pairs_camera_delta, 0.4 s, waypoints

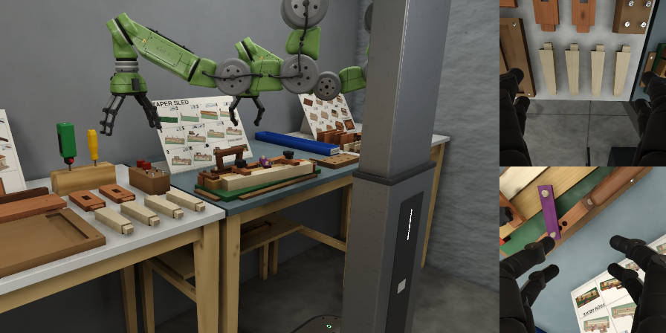R -13 -165 1431, -1 97 26, -100 1 -8, 60, tips 19 -38 146, 18 38 147, -18 39 146, -18 -38 146. L -330 -110 1080, -1 96 27, 73 -18 66, 126, tips 18 74 147, 18 -74 147, -18 -74 147, -18 74 147. Base. Camera 436, 1 -96 -27

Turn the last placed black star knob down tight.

R: position x=+3 y=-2 z=+20 rotation rx=+0.4 ry=+0.3 rz=-0.1 grip=+1 thumb thumb_x=+0 thumb_y=+0 thumb_z=+0 index index_x=+0 index_y=+0 index_z=+0 middle middle_x=+0 middle_y=+0 middle_z=+0 ring ring_x=+0 ring_y=+0 ring_z=+0 | L: position x=+0 y=+0 z=+1 rotation rx=-0.1 ry=-0.1 rz=+0.2 | base forward=+0 left=+0 turn_left=+0.0
